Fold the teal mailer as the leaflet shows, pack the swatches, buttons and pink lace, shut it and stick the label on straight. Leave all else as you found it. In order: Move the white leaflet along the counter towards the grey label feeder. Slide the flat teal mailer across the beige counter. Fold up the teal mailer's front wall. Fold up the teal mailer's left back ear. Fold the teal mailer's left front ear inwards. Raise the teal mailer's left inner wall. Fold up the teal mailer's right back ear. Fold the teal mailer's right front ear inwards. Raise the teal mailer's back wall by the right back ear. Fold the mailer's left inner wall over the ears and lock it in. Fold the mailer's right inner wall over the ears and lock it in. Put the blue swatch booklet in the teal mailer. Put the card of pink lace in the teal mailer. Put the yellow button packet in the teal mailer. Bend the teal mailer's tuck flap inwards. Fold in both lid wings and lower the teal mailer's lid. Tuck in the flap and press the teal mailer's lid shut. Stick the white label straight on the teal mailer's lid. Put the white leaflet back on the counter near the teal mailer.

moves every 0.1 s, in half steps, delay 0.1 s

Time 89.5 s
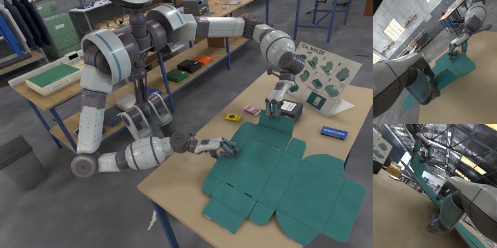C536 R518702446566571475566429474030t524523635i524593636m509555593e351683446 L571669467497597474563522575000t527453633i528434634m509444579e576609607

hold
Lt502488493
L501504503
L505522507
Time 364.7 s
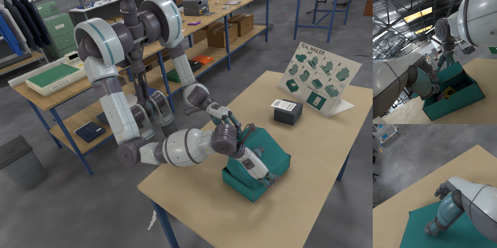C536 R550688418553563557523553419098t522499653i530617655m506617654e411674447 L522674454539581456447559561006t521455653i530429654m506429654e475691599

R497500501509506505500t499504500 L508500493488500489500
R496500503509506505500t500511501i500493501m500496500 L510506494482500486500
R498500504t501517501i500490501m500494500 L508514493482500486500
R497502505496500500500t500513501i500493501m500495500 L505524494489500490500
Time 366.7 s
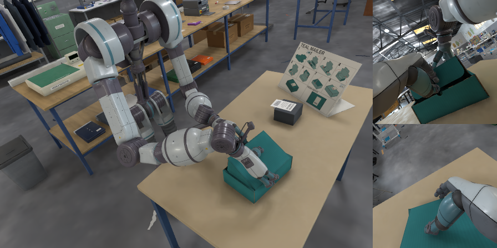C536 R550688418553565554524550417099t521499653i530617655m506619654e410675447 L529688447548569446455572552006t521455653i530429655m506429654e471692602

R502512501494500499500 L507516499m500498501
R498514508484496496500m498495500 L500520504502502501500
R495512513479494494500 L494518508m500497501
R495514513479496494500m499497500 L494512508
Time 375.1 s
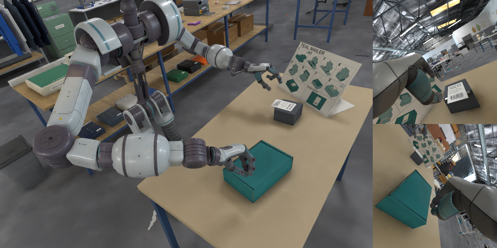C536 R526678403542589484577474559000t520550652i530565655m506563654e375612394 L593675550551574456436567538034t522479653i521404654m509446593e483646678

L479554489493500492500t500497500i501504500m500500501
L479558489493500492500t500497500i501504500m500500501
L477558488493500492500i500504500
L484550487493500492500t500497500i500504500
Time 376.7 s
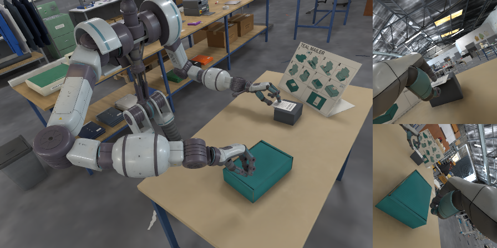C536 R526678403542589485577474559000t521551653i530565655m506563654e375612394 L594696539558564450443576532010t522464652i524421654m509446592e463675650

Lt500497501i500503501
Lt500496500
Lt500494500i500504500
Lt500495500i501506500
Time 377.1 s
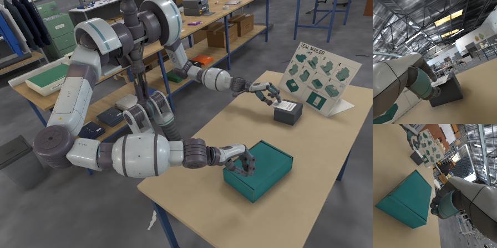C536 R526678403542589485577474559000t521551653i530565655m506563654e375612394 L594695539558564450443576532008t522462653i523422655m509446593e463675650

Lt500496500i501506500
Lt500495500i501506500
Lt500495500i501506500
Lt500495500i501506500
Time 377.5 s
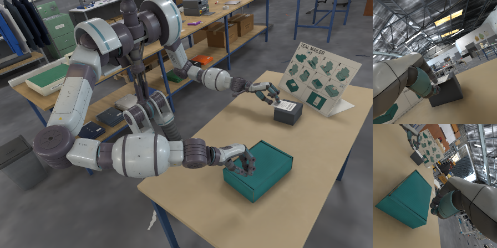C536 R526678403542589485577474559000t521551653i530565655m506563654e375612394 L593695539558564450443576532000t522457653i524429655m509446593e463675650

Lt500495500i500501500
Lt500494500
Lt500497499i501507498
Lt501494498i502513497m500500498
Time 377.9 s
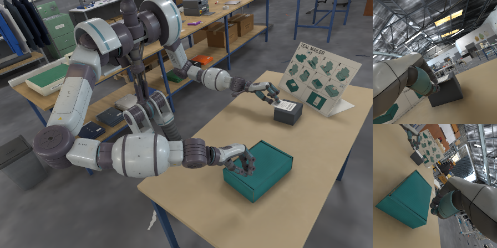C536 R526678404542589484577474559000t521551653i530565655m506563654e375612394 L593695539558564450444576532000t522453654i524428656m509446593e463675650

Lt501491496i503517495m500501496
Lt501490496i503516494
Li502515495m500500496
Lm500500496
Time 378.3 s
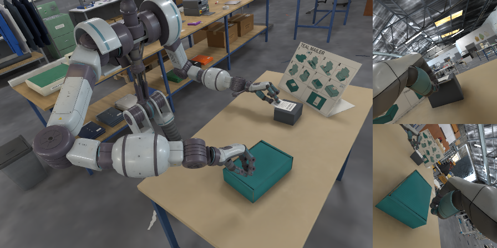C536 R526679403542589485577474559000t521551653i530565655m506563654e375612394 L594695539559564450444576532000t522451652i526431656m509447589e463675650

Lm500500496
Lm500500496
Lm500500496
L499496502m500500496
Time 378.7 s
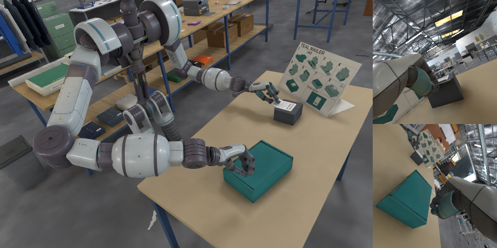C536 R526679403542589485577474559000t521551653i530565655m506563654e375612394 L594695538559564450444577532000t522451652i525432656m509446584e463675650

L495480504m500500497
L492462507
L486448511i502513495m500499498
L487436511t500496499i501508497e525460551
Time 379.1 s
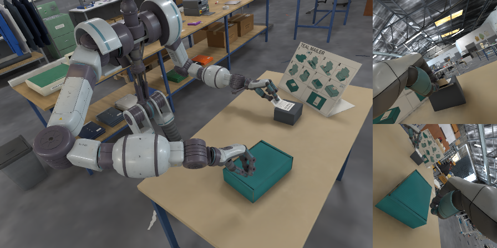C536 R526679403542589485577474559000t521551653i530565655m506563654e375612394 L593689539558564450443576532000t522450652i525435655m509446580e465672654

L487428511t500499500i501504499m500498499e532452555
L489432508t500498500i501505499m500499500e529456549
L492446507m500500501
L494470504m500500502
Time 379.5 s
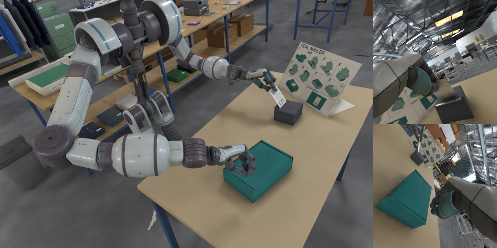C536 R526679403542589485577474559000t521551653i530565655m506563654e375612394 L590673542558564450443576532000t522452653i525435655m509445579e472661667

L497488501i500504498
hold
L502500501
hold
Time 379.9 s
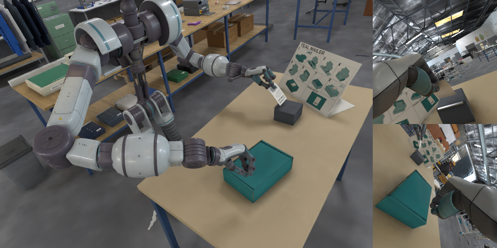C536 R526678403542589484577474559000t521551653i530565655m506563654e375612394 L589672542558564450443576532000t521453653i525437654m509444581e472661667

hold
hold
Lt501494498i500501499m500501501
Ri500498499 L502500501
hold
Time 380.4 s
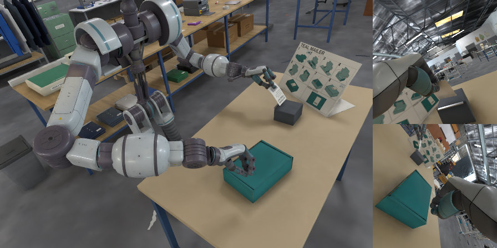C536 R526678403542589484577474559000t521551653i530565655m506563654e375612394 L589672542558564450444576532000t522453653i525437654m509445582e472661667

hold
hold
L487500473
L474498446500502500500
L463498423500504500500
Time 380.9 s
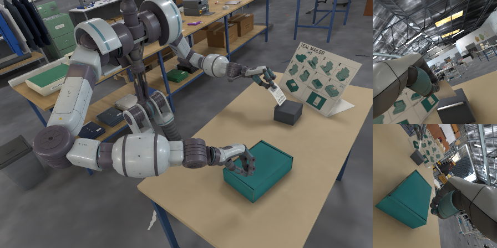C536 R526678404542589484577474559000t521551653i531565655m506563654e375612394 L589672540558564450444576532000t522453653i525437654m509445582e472662666

L457500408500506500500t501493498e524530458
L454500402500506500500m500499499e527532451
L455498403500506500500e526534446
L455498405499506502500t502491497i501503499m500499498e521536441
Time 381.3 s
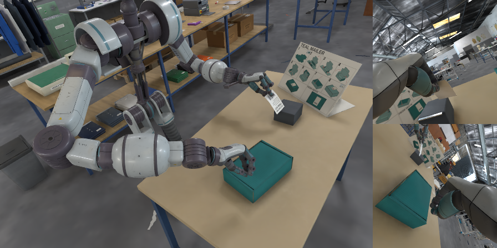C536 R526678403542589484577474559000t521551653i531565655m506563654e375612394 L580672521557564448445576534000t522453653i525437654m509445582e476669657

L453498404499506502500t502490497i501504499e519536436
L454498402500506500500t502489497i501505498e517536432
Ri499497499 L455498403500506500500t502488496i501506497m500500499
L455500405500506500500i501509496
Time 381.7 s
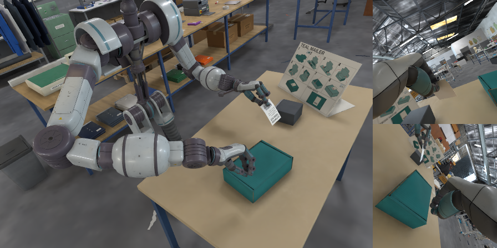C536 R526678403542589484577474559000t521551653i531565655m506563654e375612394 L569671500555564446446576536000t522452653i526436655m509444580e480677642

L453500404499506502500i502511496e508532423
L453498404499506502500
L455498403500506500500i502512496
L455500403500506500500
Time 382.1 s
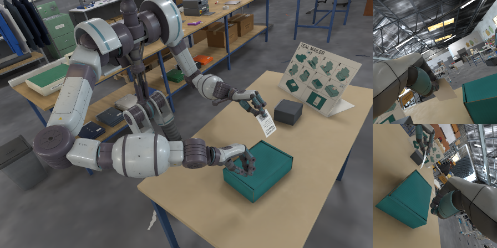C536 R526678403542589484577474559000t521551653i530565655m506563654e375612394 L558671476553564444447576538000t522450652i526435655m509444579e480687619

L453498404500508500500e499520419
L453498404e501516420
L455498405499506502500
L455498405499506502500e496510417
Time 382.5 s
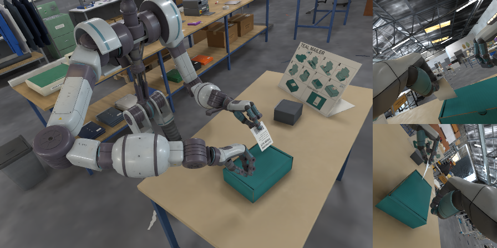C536 R526678403542589484577474559000t521551653i530565655m506563654e375612394 L549671457551564443449576540000t522450652i526435655m509444579e479690605

L455502407500506500500e521502428
L462508420500506500500e536496444
L473518439e539492464
L485530468e521496486
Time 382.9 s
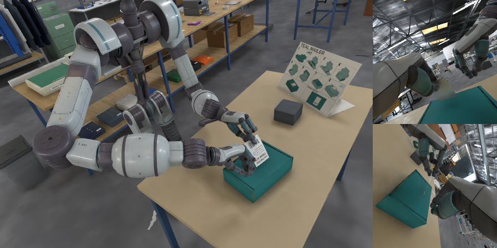C536 R526679403542589485577474559000t521551653i530565655m506563654e375612394 L539672435548564441450576542000t522450652i526435655m509444579e484691587

L493540492500502500500e497502505
L492544507e483504516
Rt500502499 L492534512
Ri500498500 L492528512
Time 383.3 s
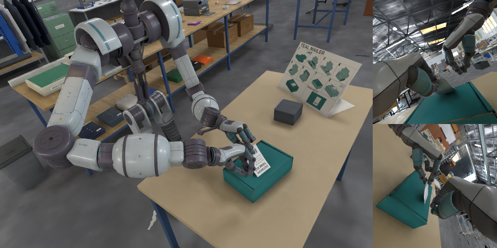C536 R526678403542589484577474559000t521551653i530565655m506563654e375612394 L537680433548564440451576542000t522450652i526435655m509444579e481691589

L491530513e499500520
Rt501502499 L493524510e506498519
L495520509e498500513
L495512504e495502506
